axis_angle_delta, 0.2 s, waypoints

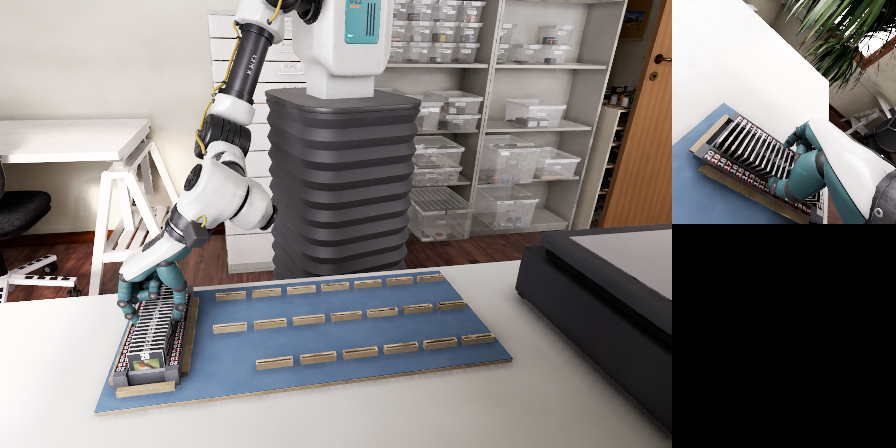R 364 -517 55, 0 1 -100, -27 -96 -1, 27, tips 15 17 124, 15 74 125, 6 43 69, -10 41 61, -22 40 55. Base. Camera 999 -535 460, -82 42 -39, 45 89 2

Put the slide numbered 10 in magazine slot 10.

position: 0.0 0.0 0.1; gripper: 2.5; thumb: 0.0 0.1 0.0; index: 0.0 -0.1 0.0; middle: 0.0 0.0 0.1; ring: 0.0 0.0 0.0; little: 0.0 0.0 0.0
base: 0.0 0.0 0.0
